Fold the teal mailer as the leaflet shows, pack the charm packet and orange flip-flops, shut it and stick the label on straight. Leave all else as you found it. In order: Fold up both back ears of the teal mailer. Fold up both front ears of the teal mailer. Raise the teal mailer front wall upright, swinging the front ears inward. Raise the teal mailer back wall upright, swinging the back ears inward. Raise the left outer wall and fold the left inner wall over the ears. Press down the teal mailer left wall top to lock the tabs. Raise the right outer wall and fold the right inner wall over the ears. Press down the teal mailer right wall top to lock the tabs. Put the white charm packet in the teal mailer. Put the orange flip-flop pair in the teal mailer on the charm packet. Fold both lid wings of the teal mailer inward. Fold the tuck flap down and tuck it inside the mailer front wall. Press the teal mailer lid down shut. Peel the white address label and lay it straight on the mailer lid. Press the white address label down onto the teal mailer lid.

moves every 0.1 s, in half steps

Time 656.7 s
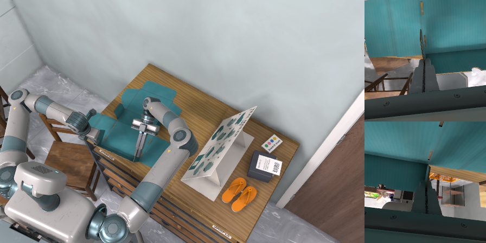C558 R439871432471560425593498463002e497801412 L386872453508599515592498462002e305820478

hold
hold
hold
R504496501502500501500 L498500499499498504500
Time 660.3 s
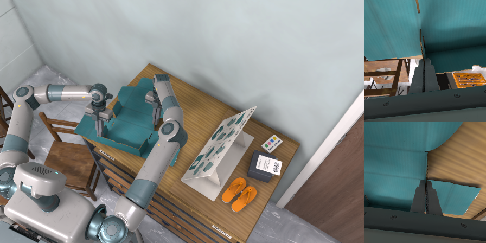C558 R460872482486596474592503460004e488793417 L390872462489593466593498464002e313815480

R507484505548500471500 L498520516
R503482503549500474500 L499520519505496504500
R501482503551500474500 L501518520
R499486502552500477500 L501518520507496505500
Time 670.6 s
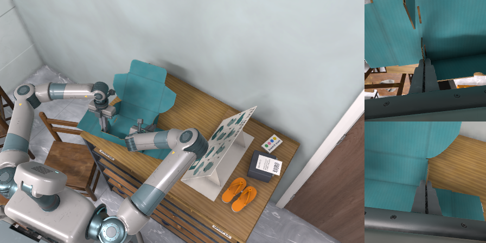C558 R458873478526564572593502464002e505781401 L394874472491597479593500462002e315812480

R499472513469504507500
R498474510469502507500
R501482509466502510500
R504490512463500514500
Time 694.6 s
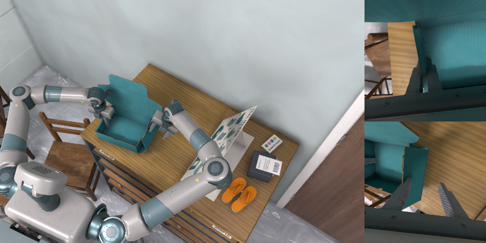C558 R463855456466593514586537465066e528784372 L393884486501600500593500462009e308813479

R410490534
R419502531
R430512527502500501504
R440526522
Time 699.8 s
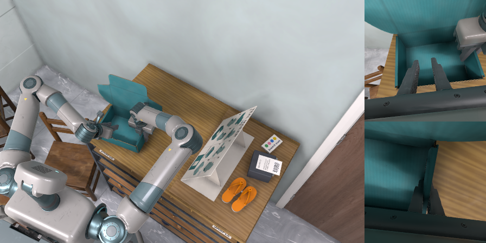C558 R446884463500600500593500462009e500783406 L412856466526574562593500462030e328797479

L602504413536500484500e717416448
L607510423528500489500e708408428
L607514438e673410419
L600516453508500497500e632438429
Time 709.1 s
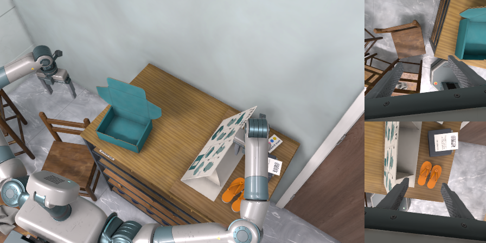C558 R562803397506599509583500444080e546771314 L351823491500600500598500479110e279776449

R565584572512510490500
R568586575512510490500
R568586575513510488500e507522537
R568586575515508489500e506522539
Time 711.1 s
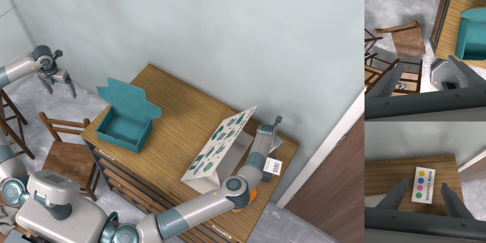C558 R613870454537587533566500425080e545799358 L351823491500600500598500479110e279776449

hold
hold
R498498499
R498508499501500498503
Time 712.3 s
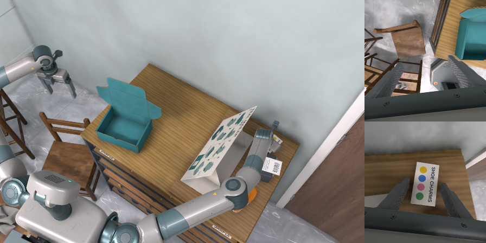C558 R613880454538586533566500425074e545804359 L351823491500600500598500479110e279776449

hold
R496498499500500500497
hold
R497496497500500500497
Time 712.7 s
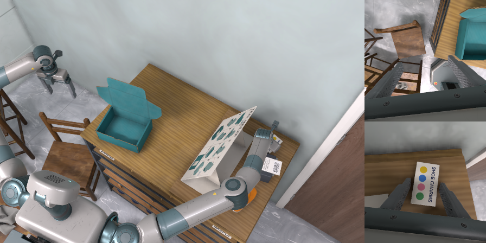C558 R612881455538586533566500425068e545804359 L351823491500600500598500479110e279776449

R499496497
R499496497500500500497
hold
R499498497500500500497
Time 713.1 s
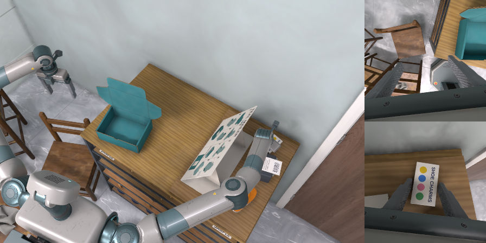C558 R613880455538586533566500425062e545804359 L351823491500600500598500479110e279776449

hold
R499498497500500500497
hold
R496498499501500498497
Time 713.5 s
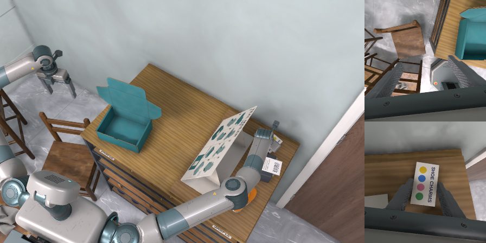C558 R613880454538587533566500425058e545805359 L351823491500600500598500479110e279776449

hold
hold
hold
R499490497
R499480497
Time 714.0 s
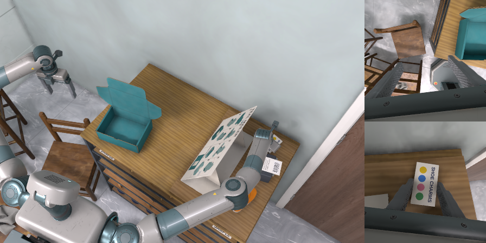C558 R613880454538586533566500425058e545804359 L351823491500600500598500479110e279776449

R499456497
R499430497
R496426499
R496448499
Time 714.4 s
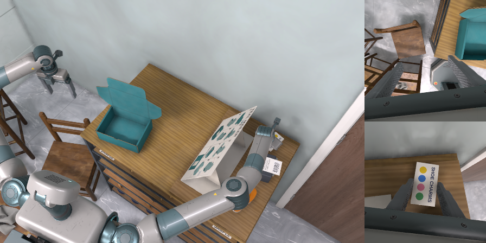C558 R613872454538586534566500425058e545800358 L351823491500600500598500479110e279776449

R496474499
hold
hold
hold
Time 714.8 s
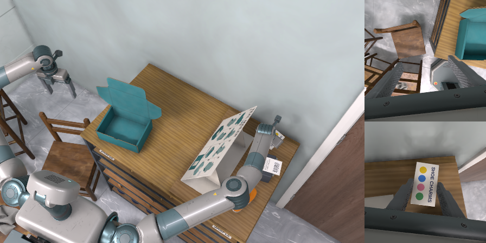C558 R613869455538586533566500425058e545799358 L351823491500600500598500479110e279776449

hold
hold
hold
R497496497
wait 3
R494458498500498500500 L531498497
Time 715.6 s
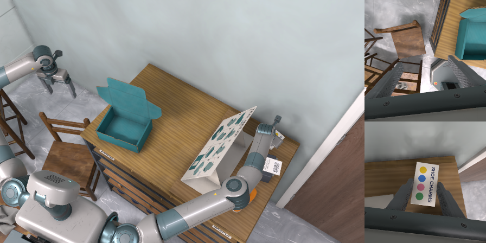C558 R612869454538586533566500425058e545799358 L351823491500600500598500479110e279776449

R493418497500496500500 L563498497
R490378498500494500500e490444498 L587496497500502500500
R489366496500494500500 L585496496
R486358497500494500500 L559498497
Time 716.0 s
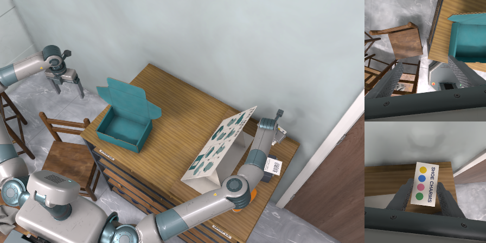C558 R612854454537586534568500427058e545791356 L362822491500600500598500479110e288774453

R484354498500494500500
R484352498500494500500 L507498498
R484350498500494500500
R484350496500494500500
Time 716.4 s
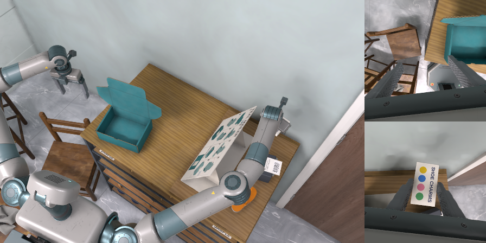C558 R609830454536586536571500429058e542782357 L366822491500600500598500479110e291773455

R482352497500494500500
R471356497501492498500
R454364497501492498500
R426384493501492498500
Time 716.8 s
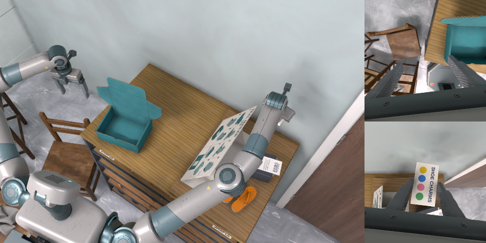C558 R606807454534586537574500432058e537772360 L366822491500600500598500478110e291773455

R397410490500492500500e491442458
R374442488500492500500
R361468489500492500500
R352488488
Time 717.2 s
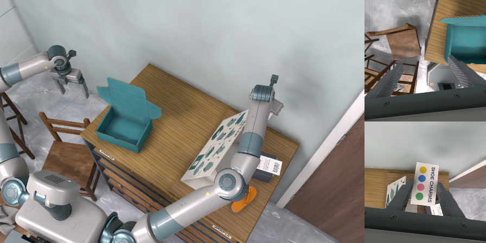C558 R587795453533586539577499436058e537763350 L366822491500600500598500478110e291773455

R350498489500494500500
R348500489499494502500
R347500491501492503500e495478474
R347498491501492503500
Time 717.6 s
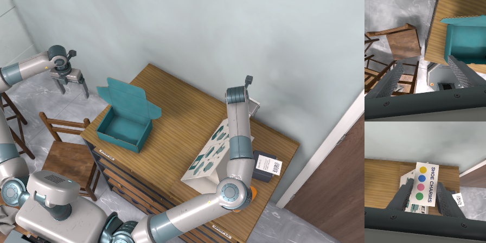C558 R563794452533586540579499438058e537760342 L366822491500600500598500478110e291773455

R348500489499492502500
R348500489499492502500
R348500489499492502500
R348500493e475468516
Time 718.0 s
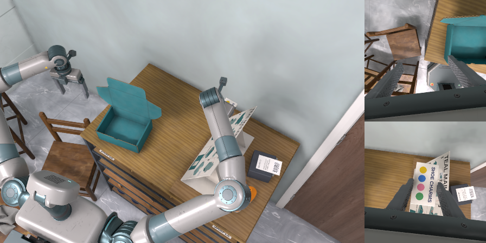C558 R539794450531585542581499442058e535756341 L366822491500600500598500478110e291773455

R348500495499494502500e469462525
R348500499499494502500e464460533
R348500506500492500500e458460542
R351500514500492500500e452460552
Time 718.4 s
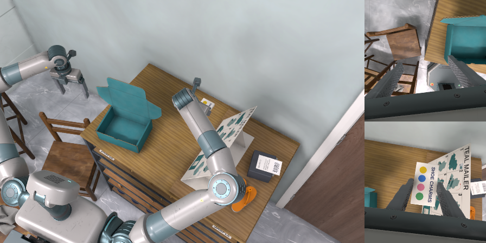C558 R514794450530585543583499444058e530749345 L366822491500600500598500478110e291773455

R352500522500492500500e444460562
R354498530501492503500e437462570
R354498534501492503500e431464574
R357498537e425466578
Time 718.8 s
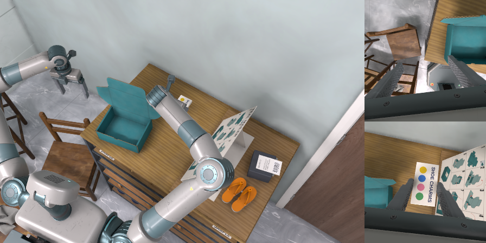C558 R490795455528585544585499448058e520742355 L366822491500600500598500478110e291773455

R357500537500494500500e418470580
R359510538500492500500e417476582
R362524537500492500500e418484580
R370544536502492501500e424494580
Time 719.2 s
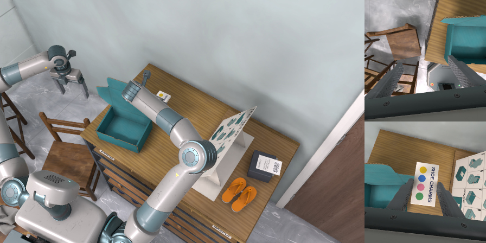C558 R467796462526585545587499451058e506737368 L366822491500600500598500478110e291773455

R380566533502492501500e431506579 L501498496
R395586528502492501500e440518578
R407604524502492501500e447530576
R417614522499492502500e452536576
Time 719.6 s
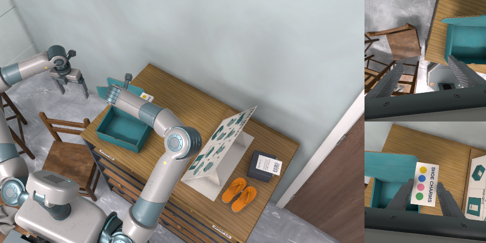C558 R448809468525585547589499455058e495738380 L366823491500600500598500478110e291773455

R424620520499492502500
R426622519500492500500
R427624517502492501500
R427626517502492501500
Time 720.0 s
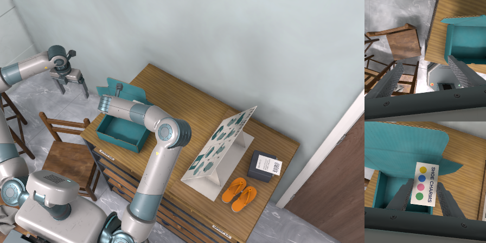C558 R436829471523585547591499458058e487745392 L366822491500600500598500478110e291773455

R429624518e443562575
R434628515502494501500e442568572
R444630513502494501500e446572569
R456634509e456580564
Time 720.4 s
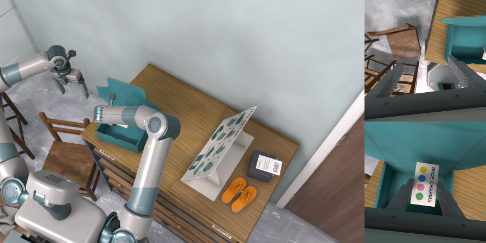C558 R425851475521585548592499461058e477756404 L366823491500600500598500478110e291773455

R468632505e463584558
R482622502e472582549
R492608499e480574540
R496588499
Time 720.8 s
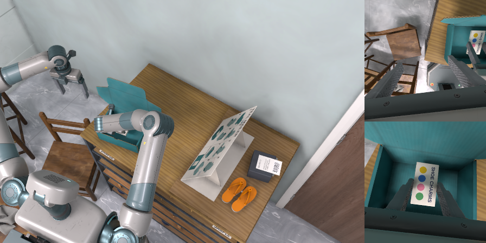C558 R421869476520585549593500462058e472768413 L366823491500600500598500478110e291773455

R499572497500498500500
R500548496
R501528496
hold
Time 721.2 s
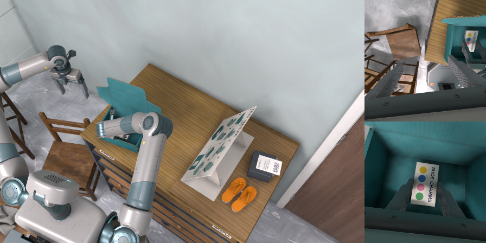C558 R420882476520585549593499463058e471775416 L366822491500600500598500478110e291773455

R501504496500500500521
hold
hold
R501498498
hold
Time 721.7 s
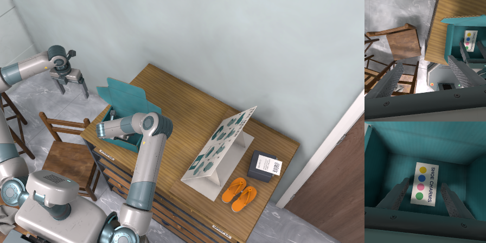C558 R420882476520585549593499463079e471776416 L366822491500600500598500478110e291773455

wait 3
R503498497 L504496495
hold
hold
R503498497
hold
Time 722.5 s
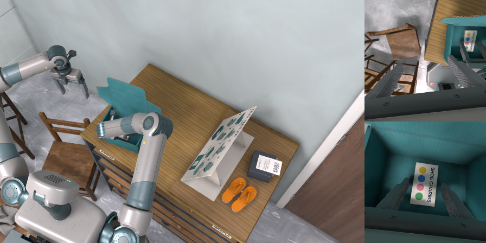C558 R421882476520585549593499463079e471776416 L366822491500600500598500478110e291773455

hold
R501478498
R501454498
R501424498
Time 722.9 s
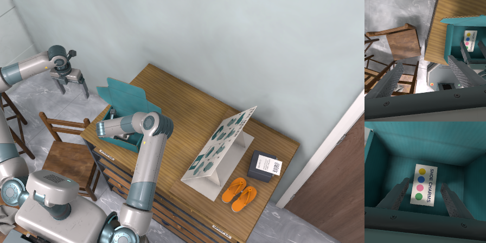C558 R421880476520585549593499463079e472774415 L366822491500600500598500478110e291773455

R501404496
R501392496
R504388495e512434464
R522384487497502501500e525432456
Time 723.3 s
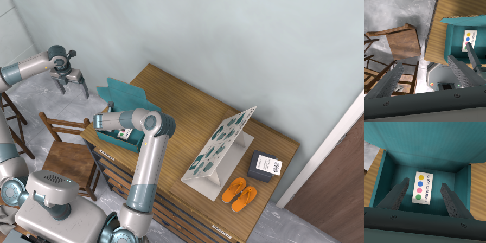C558 R421864476520585549593499463079e474764410 L366822491500600500598500478110e291773455

R541382477495504502500e542430446
R557378468494506504500
R564378462492506503500
R566378461492508503500
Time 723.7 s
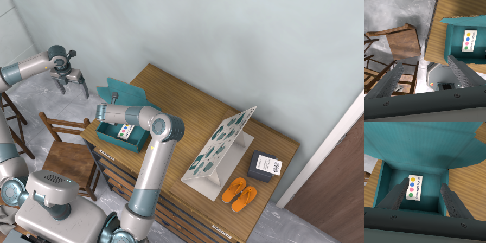C558 R430842471520587545592500460079e482752400 L366822491500600500598500478110e291773455

R566378463492508503500
R564378462492508503500
R566378463492506503500e550458431
R569382460490506503500e548462431
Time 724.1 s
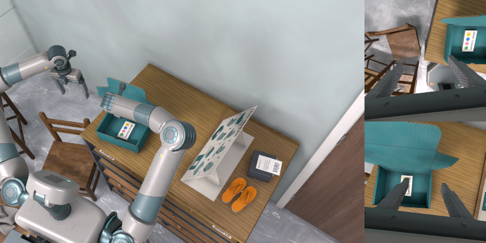C558 R439825466520589541590500457079e492744388 L366822491500600500598500478110e291773455

R574386458492506503500e548468431
R585398451492508503500e554478431
R595414447492508505516e562486427
R609436439490508505500
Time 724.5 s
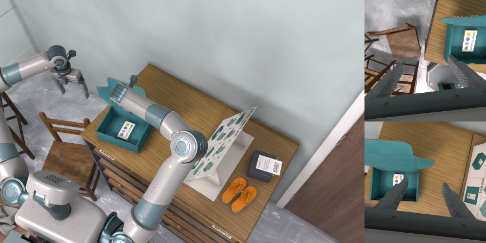C558 R454806458519591536588500453095e501739376 L366822491500600500598500478110e291773455

R617458436490508505500
R623478431492506503500
R625490430492506503500e583528423
R626496428492506503500e580530419
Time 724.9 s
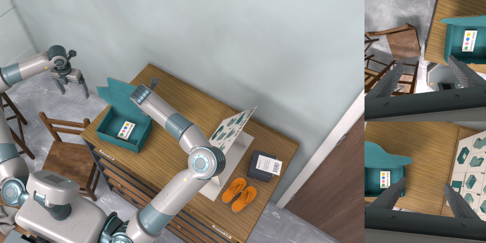C558 R471802449518593532587500451095e515742362 L366822491500600500598500478110e291773455

R626500428492508503500e574534419
R625500430492508503500e571538420
R627500431492508503500e566542423
R625498430492506503500e562544423
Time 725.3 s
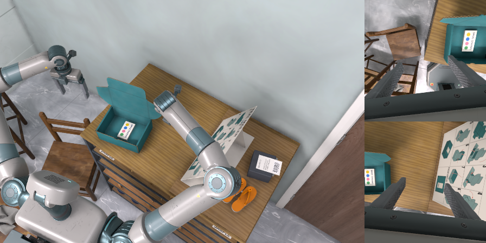C558 R492802438516595527585500447095e527748348 L366822491500600500598500478110e291773455

R625498430492506503500e555546425
R625498430492506503500e550546427
R625498430492508503500e544546429
R625498430492508503500e540544434
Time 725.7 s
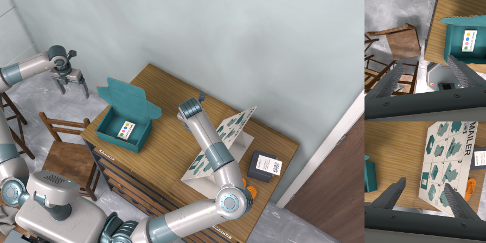C558 R515802425514597522583500444095e536755335 L367822491500600500598500478110e291773455

R623500430492508503500e534544438
R623500430492506503500e531544441
R623500430492506505500e526542450
R623498431492506503500e522538453
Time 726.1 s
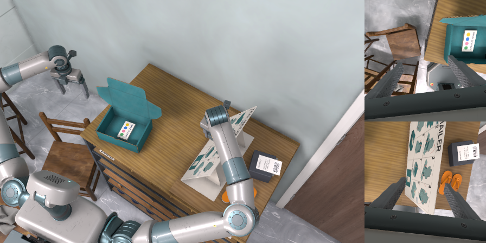C558 R536802414512598517581501441095e542763324 L367822491500600500598500478110e291773455

R625498432492508503500e518536458
R623502431492508503500e516534463
R621512431492508503500e514534469
R612536436492508505500e515538472
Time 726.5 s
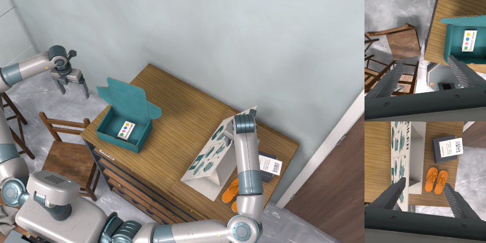C558 R556803403509599513578501438095e545769317 L367822491500600500598500478110e291773455

R599564444492508505500
R571594459492508505500
R548616471492508503500
R526632482492508503500
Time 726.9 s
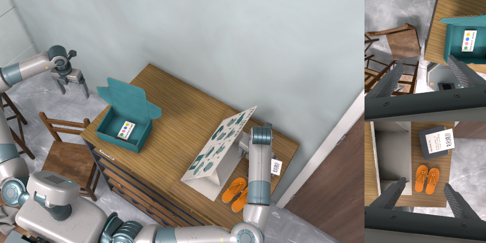C558 R569819396506600508575500434095e548777312 L367822491500600500598500478110e291773455

R515636489494506504500e514550491
R510638491493506506500
R507638492493506506500
R507636492494506504500
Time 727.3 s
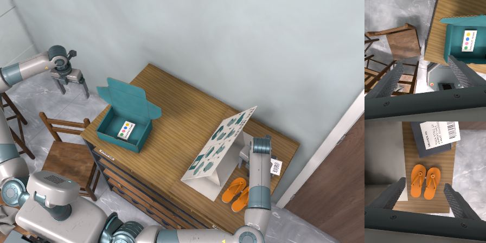C558 R571839395504600504573500432095e550786310 L367822491500600500598500478110e291773455

R507632494494506504500
R507618494496506505500
R506598496
R502562494499504502500
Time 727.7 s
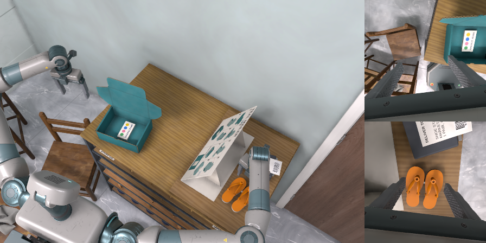C558 R572860395501600501571500430095e552793311 L367822491500600500598500478110e291773455

R500530496
hold
R498500499500500500500
hold
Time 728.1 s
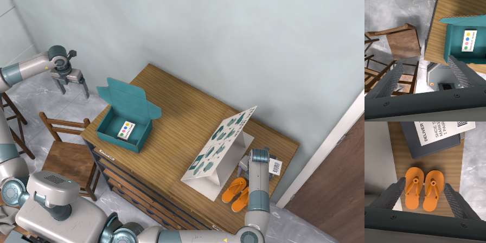C558 R572864394501600500570500429095e552794311 L367822491500600500598500478110e291773455

hold
R496530499
R494560498499500502500
R494576498
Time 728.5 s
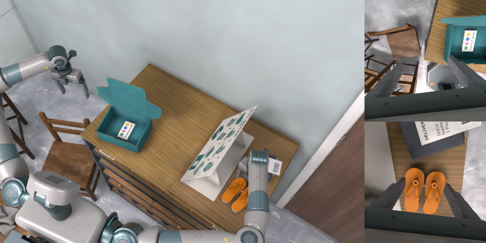C558 R572868394500600500570500429095e552796311 L367822491500600500598500478110e291773455

R496570499
R498548499
R496528499
hold
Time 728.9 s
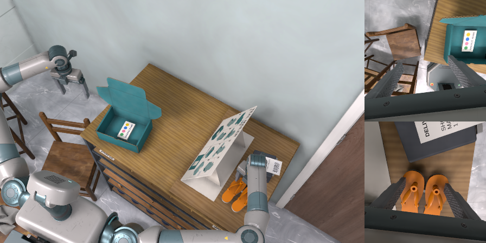C558 R572878394500600500570500429095e553798312 L367822491500600500598500478110e291773455

hold
hold
R499498497500500500460
R499498497500500500460
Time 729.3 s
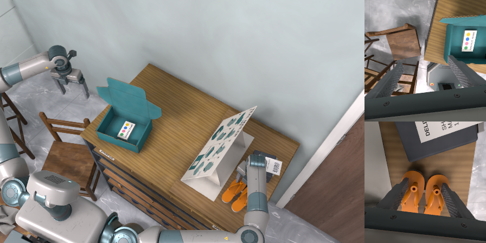C558 R572879394500600500570500429068e553799312 L367822491500600500598500478110e291773455

R499498497500500500460
R498498499500500500490
R498496499500500500490
R498486499501500498490
R498470499
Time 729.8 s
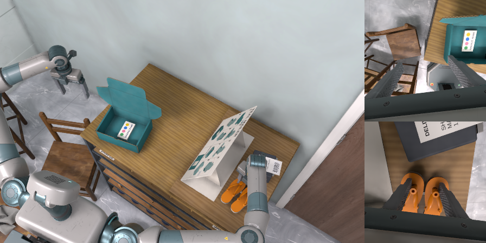C558 R572878394500600500570500429066e553799312 L367822491500600500598500478110e291773455

R498444499
R498426499500500500500
R496436499
hold
